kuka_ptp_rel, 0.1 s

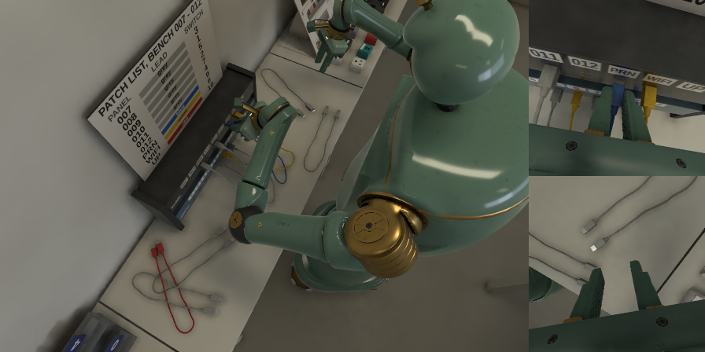R joints 10 47 4 126 113 -137 36, 375 -340 175, 17 18 -97, 70 -71 -1, 33. L joints 58 13 -74 106 50 -117 115, 508 6 176, 70 0 -71, 0 -100 -1, 14. Torso joints 374. Base. Camera 165 437 998, 21 -35 -91, -88 -47 -2

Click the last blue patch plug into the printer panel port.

R: PTP_REL {A1 0.12, A2 -0.06, A3 -0.08, A4 -0.18, A5 -0.03, A6 -0.03, A7 -0.07}
L: PTP_REL {A1 0.25, A2 -0.05, A3 0.03, A4 -0.63, A5 -0.13, A6 0.72, A7 -0.53}
L: GRIP(0.0)
